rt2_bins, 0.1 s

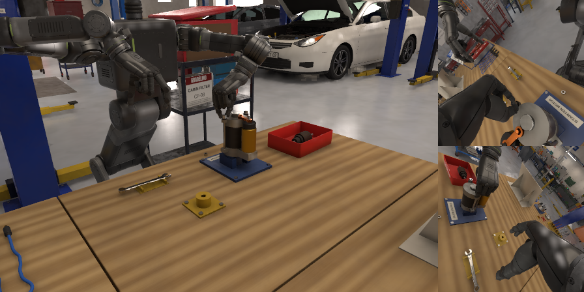R 402 -246 1082, 0 0 -100, 87 50 0, 92, tips 15 -7 124, 24 100 125, 6 100 125, -10 40 66, -22 39 59. L 456 1 1001, 0 -2 -100, 39 92 -2, 1, tips 16 -35 124, 16 -58 126, 6 -45 63, -10 -43 56, -22 -42 51. Base. Camera 1147 -740 1312, -64 66 -39, 72 69 -2

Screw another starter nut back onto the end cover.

0 128 128 128 128 128 128 10 128 128 128 128 128 128 128 128 128 128 128 128 128 128 128 129 128 128 128 128 103 255 128 131 129 128 124 129 128 128 128 128 128 128 128 128 128 128 128 128
